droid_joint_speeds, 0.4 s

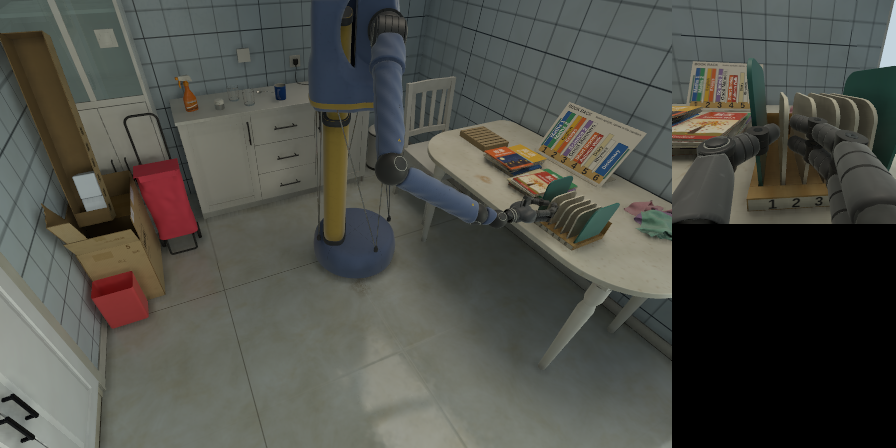R joints -4 56 -24 84 17 26 147, 784 -567 852, 93 37 1, 37 -93 -3, 10, tips 0 -17 175, 15 16 178, -15 16 177. Torso joints 817. Base. Camera -89 -1807 1754, -2 77 -64, 100 3 1

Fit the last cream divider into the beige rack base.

[-0.15, 0.09, 0.02, 0.07, 0.14, 0.03, 0.08, 0.92, 0.000, 0.000, 0.000, 0.000, 0.000, 0.000, 0.000, -0.004, -0.001, -0.003, 0.000, 0.000, 0.000]
